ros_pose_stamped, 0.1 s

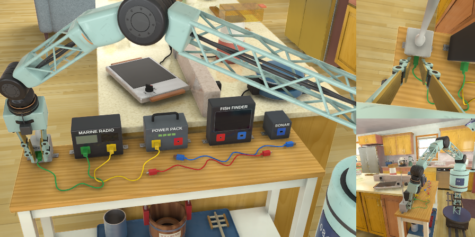R 950 -536 59, 0 -25 -97, -100 1 0, 28. Base. Camera 694 670 916, -17 -83 -53, -98 19 1
pose: {position: {x: 0.9495, y: -0.5361, z: 0.0586}, orientation: {x: 0.698, y: -0.705, z: 0.088, w: 0.087}}
gripper: {position: 0.0281}
base: {forward: 0.0000, left: 0.0000, turn_left: 0.000}

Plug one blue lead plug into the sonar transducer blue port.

pose: {position: {x: 0.9492, y: -0.5355, z: 0.0602}, orientation: {x: 0.698, y: -0.705, z: 0.089, w: 0.088}}
